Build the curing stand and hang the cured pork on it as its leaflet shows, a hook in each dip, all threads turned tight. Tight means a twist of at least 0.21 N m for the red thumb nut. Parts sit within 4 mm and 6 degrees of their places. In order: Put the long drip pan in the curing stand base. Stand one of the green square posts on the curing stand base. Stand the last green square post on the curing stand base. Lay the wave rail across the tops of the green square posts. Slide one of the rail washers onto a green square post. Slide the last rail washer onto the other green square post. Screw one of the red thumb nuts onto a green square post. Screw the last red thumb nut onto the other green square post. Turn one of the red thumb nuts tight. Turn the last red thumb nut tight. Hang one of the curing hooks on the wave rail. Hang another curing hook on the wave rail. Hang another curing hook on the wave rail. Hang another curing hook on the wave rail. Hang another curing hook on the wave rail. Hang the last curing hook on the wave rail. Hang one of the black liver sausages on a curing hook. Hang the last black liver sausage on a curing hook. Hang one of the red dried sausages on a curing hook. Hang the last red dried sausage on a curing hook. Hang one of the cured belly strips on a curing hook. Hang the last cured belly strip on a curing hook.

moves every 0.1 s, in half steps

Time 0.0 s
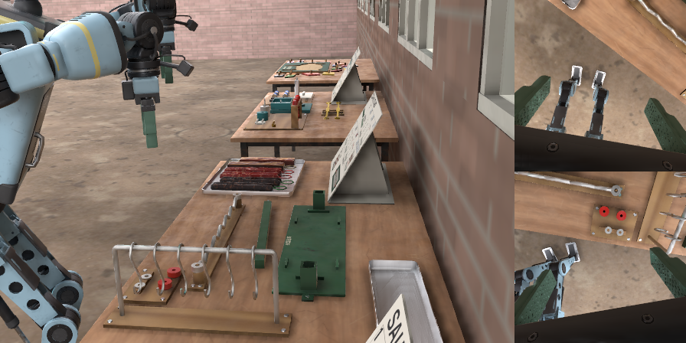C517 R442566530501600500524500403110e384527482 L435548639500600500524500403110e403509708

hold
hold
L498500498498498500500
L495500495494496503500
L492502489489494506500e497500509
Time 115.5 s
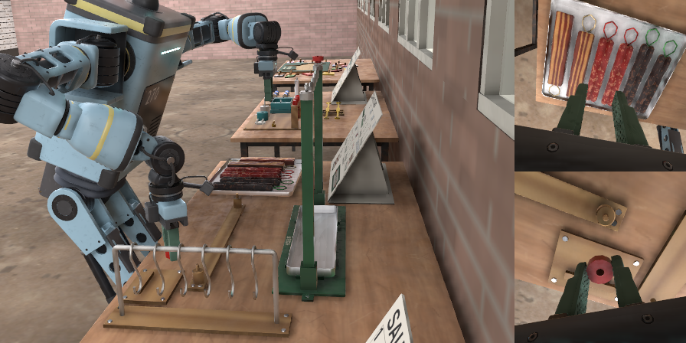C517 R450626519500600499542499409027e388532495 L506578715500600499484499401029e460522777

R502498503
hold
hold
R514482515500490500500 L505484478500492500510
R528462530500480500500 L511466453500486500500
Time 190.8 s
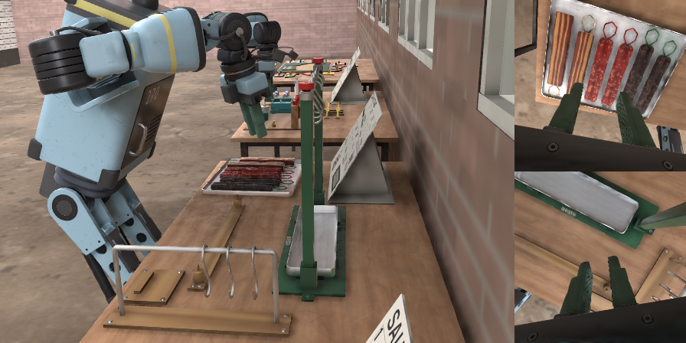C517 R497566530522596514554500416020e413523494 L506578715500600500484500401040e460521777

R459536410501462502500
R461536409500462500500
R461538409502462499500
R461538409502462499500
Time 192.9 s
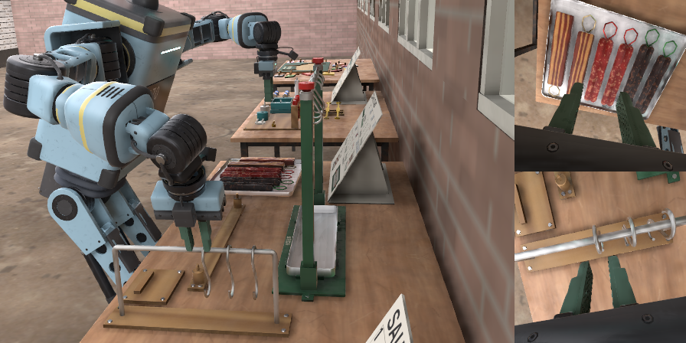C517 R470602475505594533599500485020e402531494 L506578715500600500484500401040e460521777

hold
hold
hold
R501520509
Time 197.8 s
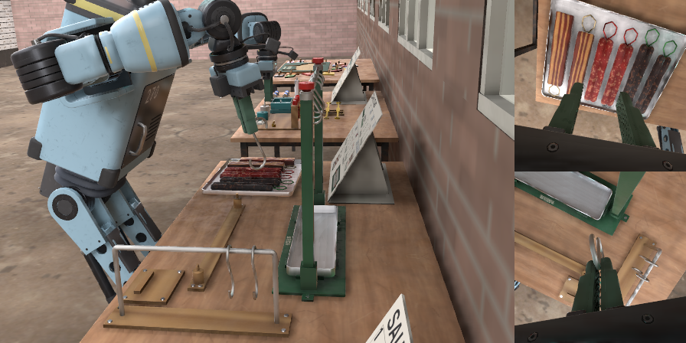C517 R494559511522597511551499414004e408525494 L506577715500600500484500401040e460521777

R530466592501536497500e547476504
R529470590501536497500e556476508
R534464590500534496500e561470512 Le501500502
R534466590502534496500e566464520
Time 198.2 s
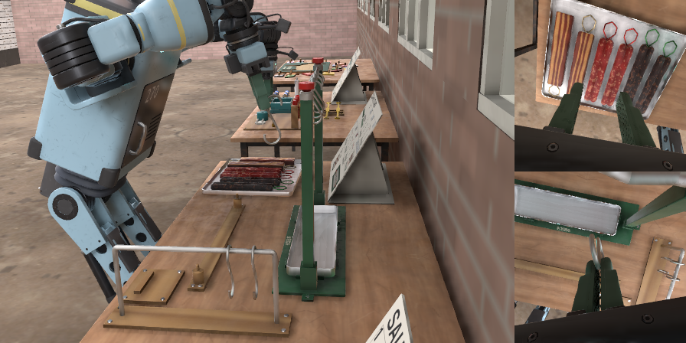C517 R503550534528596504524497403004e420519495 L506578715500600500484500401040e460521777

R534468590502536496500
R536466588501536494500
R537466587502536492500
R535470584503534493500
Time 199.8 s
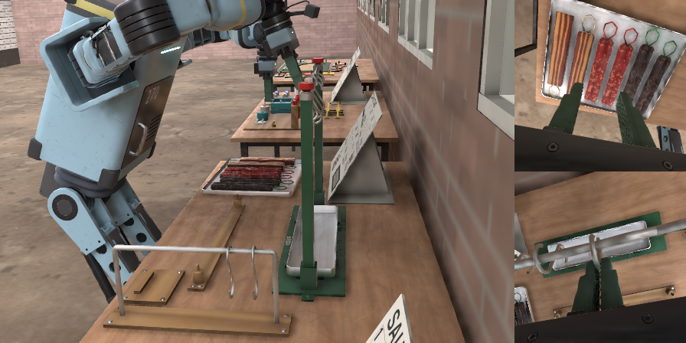C517 R523547560535594493482500402004e450508510 L506578715500600500484500401040e460521777

R509528499
R506526499
R504516500
hold
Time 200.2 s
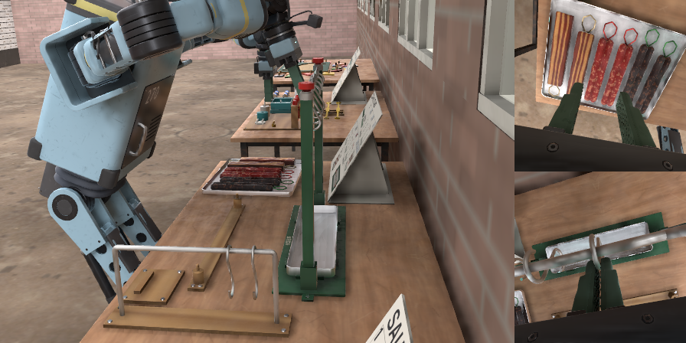C517 R524551560535593493482500402004e451510509 L506578715500600500484500401040e460521777

hold
hold
R499500498500500500516
hold
R500500500
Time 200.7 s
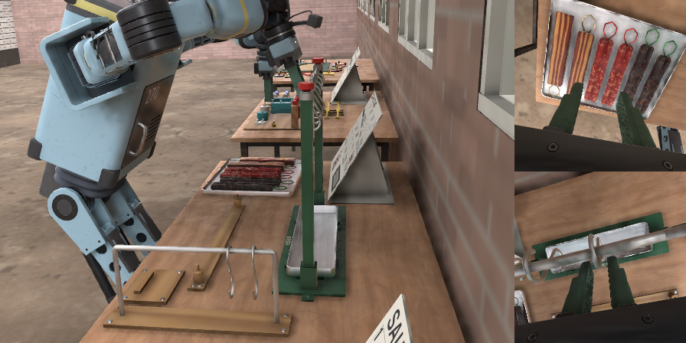C517 R524551560535593493482500402020e450510509 L506578715500600500484500401040e460521777

hold
R486494499
R460480496501496502500e472490485
R447484479500486504500
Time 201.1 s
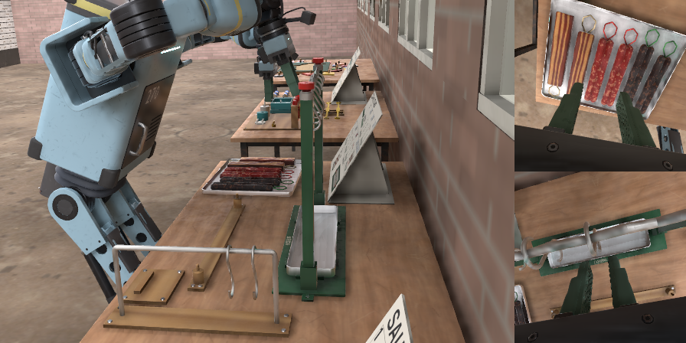C517 R519548559535594495485500401020e448509508 L506577715500600500484500401040e460521777

R451506450499474506500
R460530431498466508500
R469536423498462508500
R472538423499462506500
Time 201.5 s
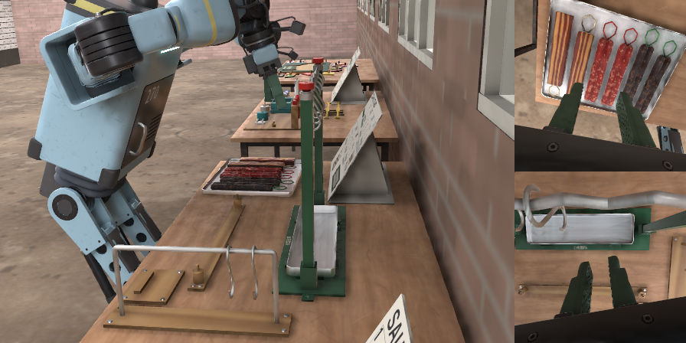C517 R511553547531595500507498400020e434515500 L506578715500600500484500401040e460521777

R472538423499462506500
R470538424499460506500
R471536426499460506500
R472536423500462504500
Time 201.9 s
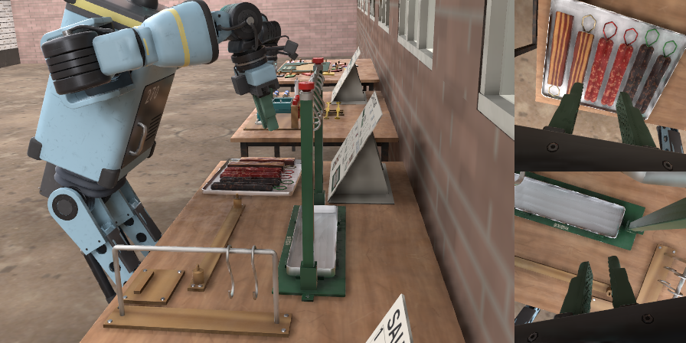C517 R503562528525597509538498408020e421522495 L506578715500600500484500401040e460521777

R472538423499462503500
R472538423501462502500
R472538423501460502500
R472536423501460502500
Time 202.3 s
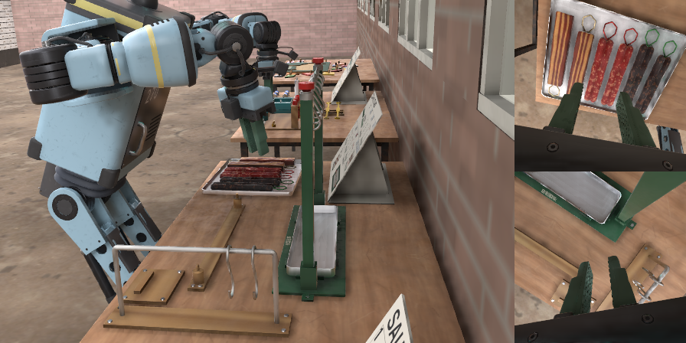C517 R497571512519597516563500423020e411526494 L506578715500600500484500401040e460521777

R472536423502462499500
R472536423502462499500
R472538423502462499500
R472538423503462498500
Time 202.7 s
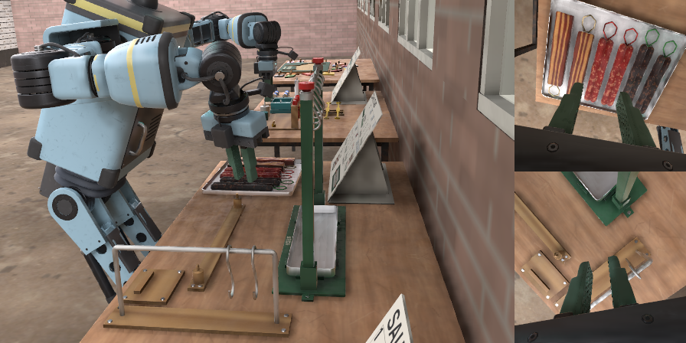C517 R490579495514596523583502444020e406528494 L506578715500600500484500401040e460521777

R472538421503460498500
R473536422505460497500
R472536423505462497500
R473544430504464495500
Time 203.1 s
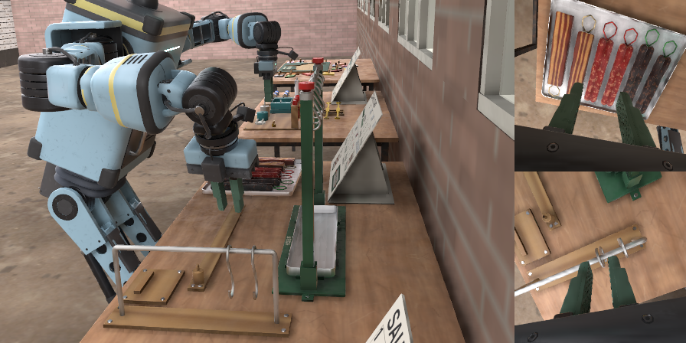C517 R484587478508595530595502469020e408529494 L506578715500600500484500401040e460521777

R478558441504466495500e529504501
R482566464502474496500
R494562490501486497500
R497548507
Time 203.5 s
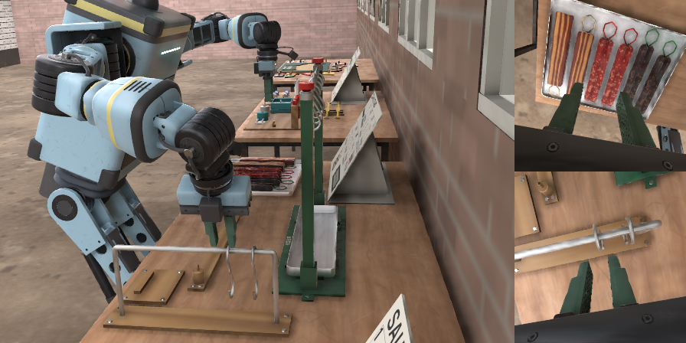C517 R481600473505594534599501485020e414531494 L506577715500600500484500401040e460522777

hold
R501504502
hold
hold
R502520508500498500500
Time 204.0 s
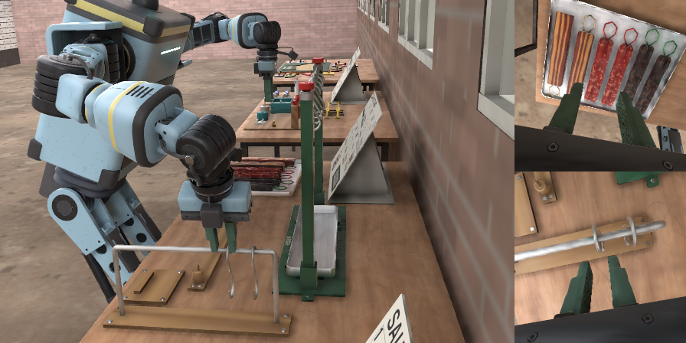C517 R481602473505594533599500485020e414532494 L506578715500600500484500401040e460522777

R504538514
R503544517500498500500
R501538513
R501522509
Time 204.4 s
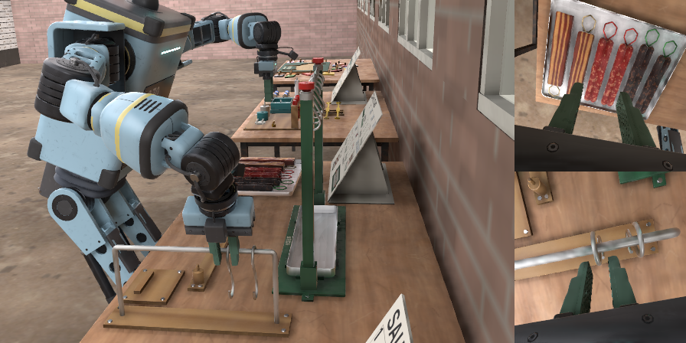C517 R481610476504594533599500486020e415534494 L506578715500600500484500401040e460522777

hold
R500500500
R499500498500500500480
hold
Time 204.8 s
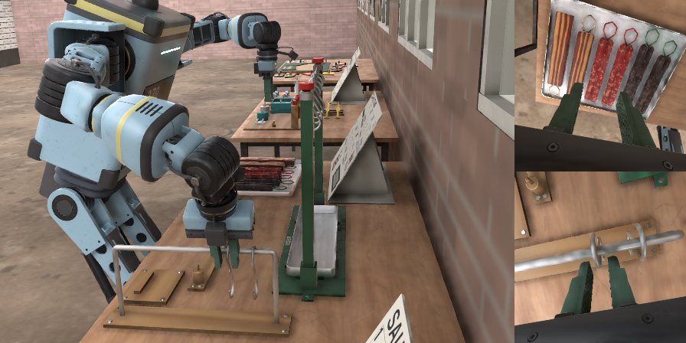C517 R481611476504594533599500486012e415534494 L506578715500600500484500401040e460522777

R500500500
hold
R500498500
R501482497
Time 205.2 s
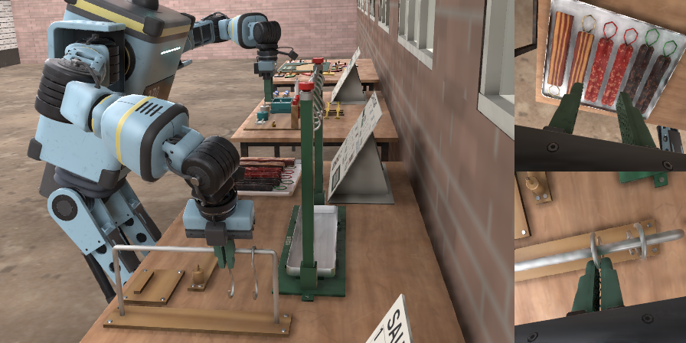C517 R481611476504594533599500486004e415534494 L506578715500600500484500401040e460522777

R499464491
R497452480
R495448473
R496446467500502500500
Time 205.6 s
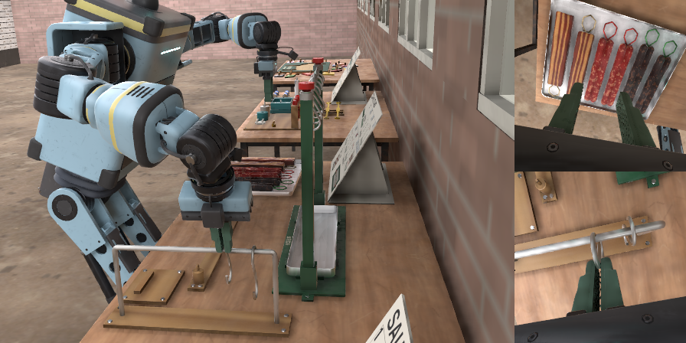C517 R481600472505594533599500486004e414532494 L506578715500600500484500401040e460522777

R497452464
R498470478
hold
hold
hold
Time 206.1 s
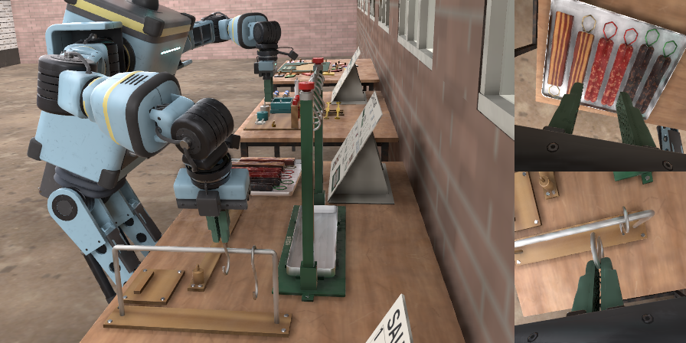C517 R480595468505594533599500485004e415531494 L506578715500600500484500401040e460522777

R502486492498510501500
R503472486497520502500
R504466488495528503500
R507466496493534504500
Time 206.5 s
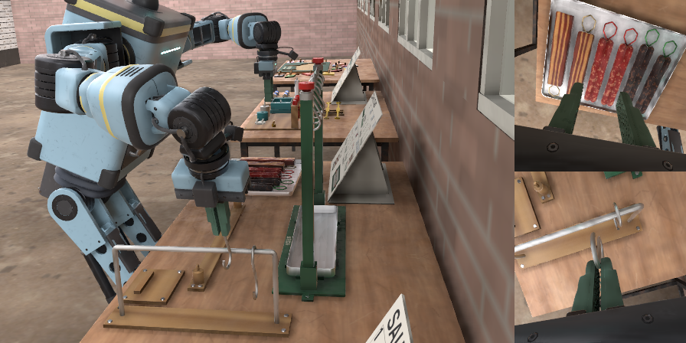C517 R481590466508595530596501473004e414530494 L506578715500600500484500401040e460522777

R510464505493536504500
R512462516495538503500
R514460531497538502500
R517456546498536501500
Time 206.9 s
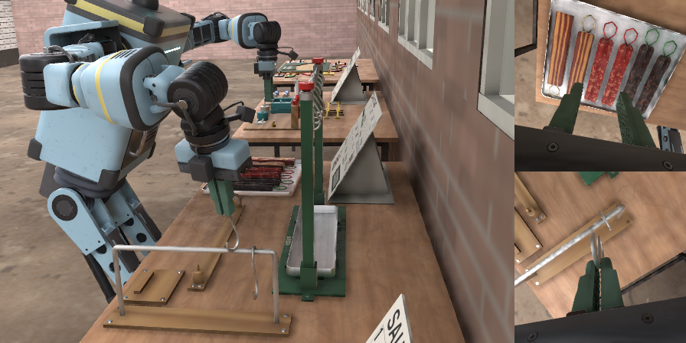C517 R483583468512596524586502450004e408529494 L506578715500600500484500401040e460522777

R520452563498536501500
R521450576498538501500
R523448584498538501500
R525446586498538501500
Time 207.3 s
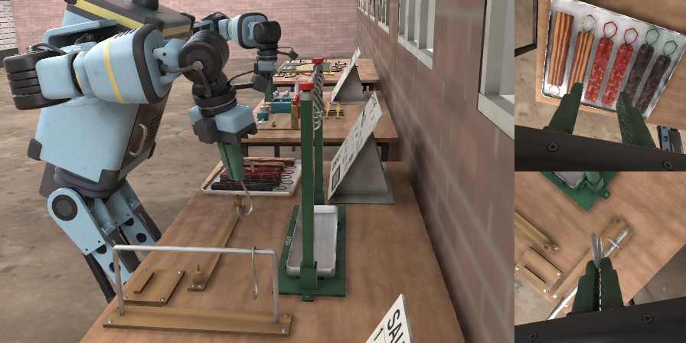C517 R488571485519597516567500425004e404528494 L506578715500600500484500401040e460522777

R527448589500538500500
R528450591501538497500
R529450590501538497500e526482500
R529452590501538497500e534476502 Le501494502
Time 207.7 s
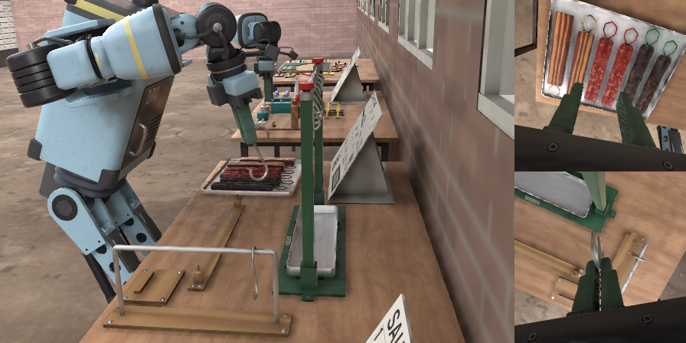C517 R495560504524597509543498410004e407526494 L506578715500600500484500401040e460521777

R531454589501538497500e543472504 Le501498502
R534458590502538496500e553476505
R537454590501538494500e558470511 Le501502502
R536458588501538494500e564466517
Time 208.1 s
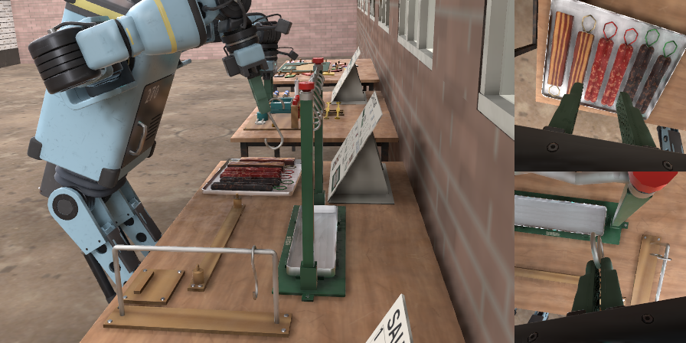C517 R503550523529596502516497401004e418520495 L506578715500600500484500401040e460521777

R536458588503538493500e569464521 Le499500503
R536460586503536493500e570462525
R530466571503530493500
R522478552502522496500
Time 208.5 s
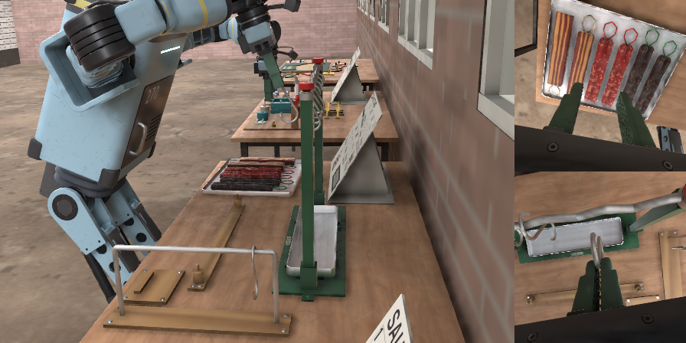C517 R510542539533594496492498400004e432512500 L506577715500600500484500401040e460521777

R512488528503512498500
hold
R500500500
hold
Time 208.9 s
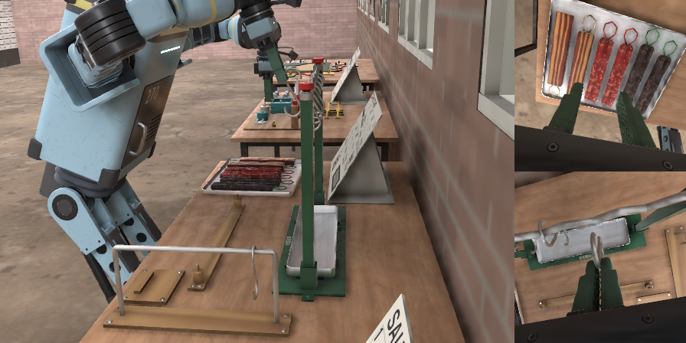C517 R512540545534594495484500401004e435510501 L506578715500600500484500401040e460521777

R503502501
R515508498499498498500
R527516495
R534522493499498498500
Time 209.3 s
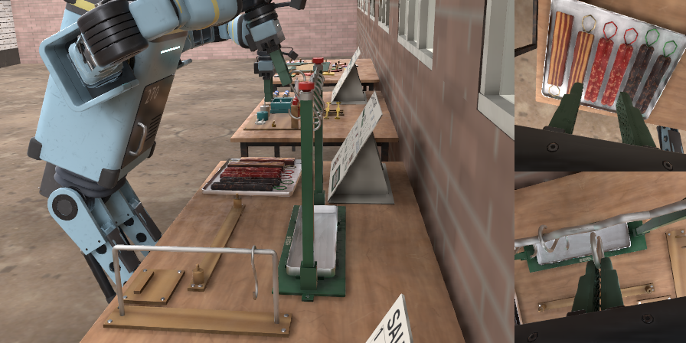C517 R515542544535594495485500401004e437511502 L506578715500600500484500401040e460521777

R532524495
R522528498502498499500
R513528499
R511528498
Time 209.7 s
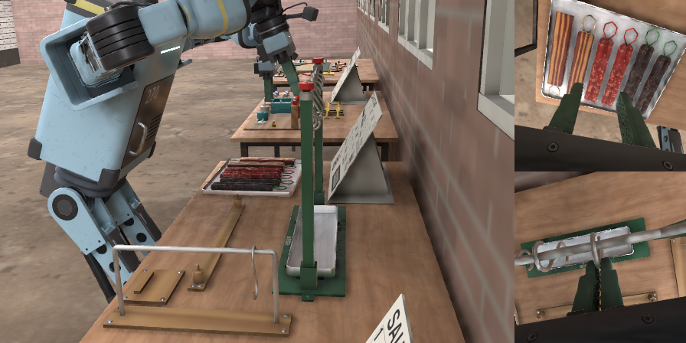C517 R520548543535593496487501401004e439513502 L506578715500600500484500401040e460521777

R508524498
R504516500
hold
hold
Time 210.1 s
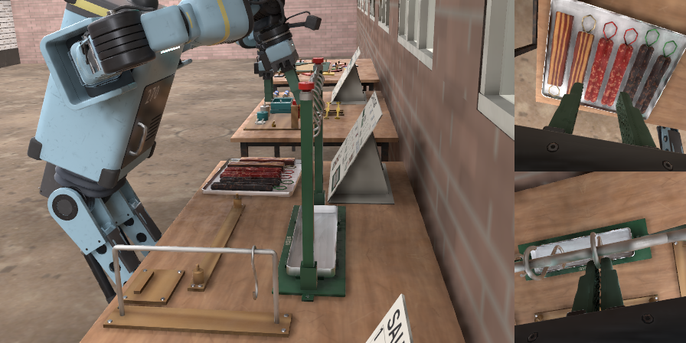C517 R521551543535593496487501401004e439514502 L506578715500600500484500401040e460521777

hold
R500500500500500500516
hold
hold
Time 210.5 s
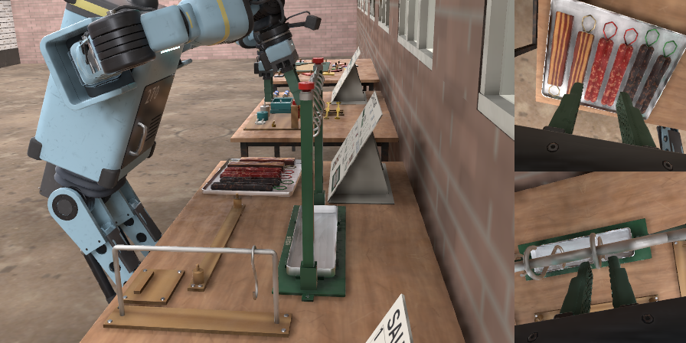C517 R521551543535593496487501401020e439514502 L506578715500600500484500401040e460521777

hold
R486492499500498500500e488492496
R461482498498496501500
R448488485499486503500
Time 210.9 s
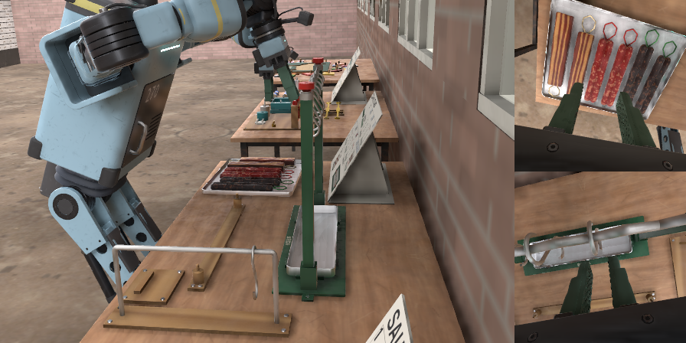C517 R516549543535594496489500401020e436513501 L506578715500600500484500401040e460520777

R454514460499474506500
R465534444497468507500
R473544437497464507500
R476546437499462506500
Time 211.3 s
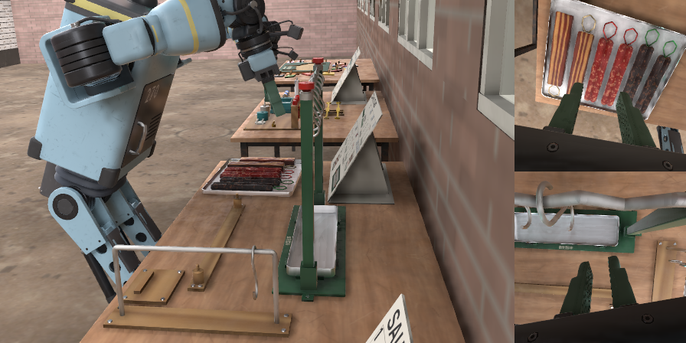C517 R508556531531595503514498401020e425519496 L506578715500600500484500401040e460520777

R477548436499462506500
R480548437499464506500
R480548437499464506500
R480548437499462503500
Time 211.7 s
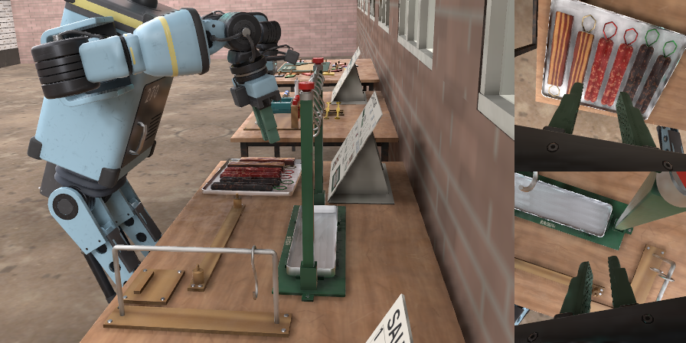C517 R504566517525596510541499409020e416524494 L506578715500600500484500401040e460520777

R480550437499462503500
R482550436499462503500
R485550437501464502500
R485548437502464499500
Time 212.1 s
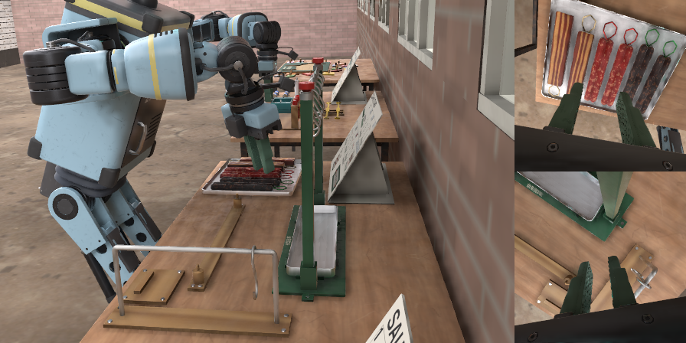C517 R499577503519597517564500423020e412527494 L506578715500600500484500401040e460520777

R485546437502462499500
R485542437502462499500
R486536436502462499500
R486530436502462499500
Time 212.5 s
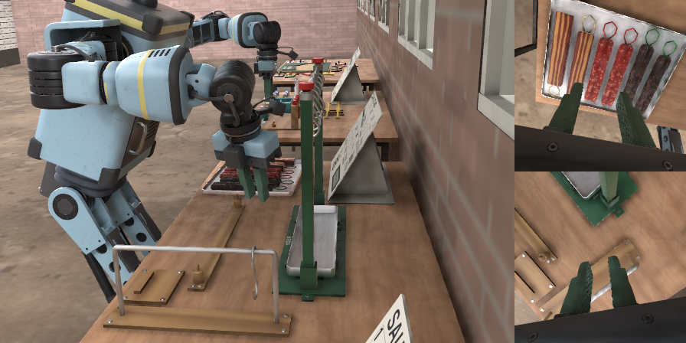C517 R496586489514596524583501445020e412528494 L506578715500600500484500401040e460520777

R488524435503464498500
R488518435503464498500
R488512435504462495500e535498504
R491520442504464495500
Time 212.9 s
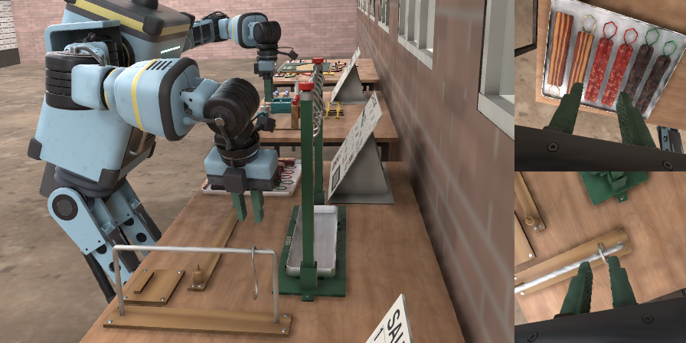C517 R493590477509595530594502467020e419529495 L506578715500600500484500401040e460521777

R493534450504466495500
R496548470502474496500
R499556494502486499500
R501544506
